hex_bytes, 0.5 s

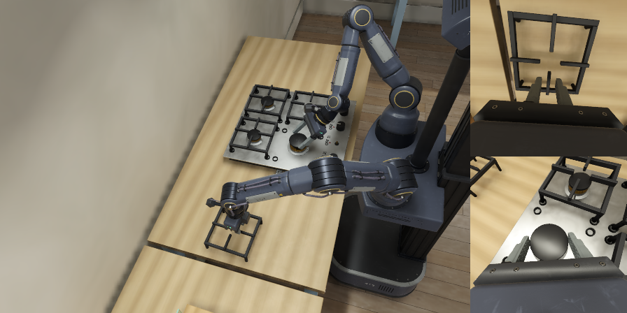R 116 1257 1012, -68 72 -13, -19 0 98, 75. L -135 1263 627, 0 100 0, 38 0 93, 26. Base. Camera 2180, -9 80 60, 99 12 0

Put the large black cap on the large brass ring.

76D7F78908167F47EF7687F68079BE800800800C29800800800
